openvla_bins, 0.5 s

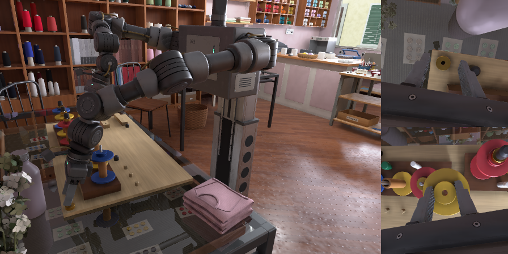R -416 -65 1064, -37 93 1, -69 -29 66, 34. L -370 207 787, -34 92 19, -45 -34 83, 48. Base. Camera 548, 4 -93 -36

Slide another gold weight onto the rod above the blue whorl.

164 155 48 129 109 120 2 128 128 128 128 128 128 111 128 128 128
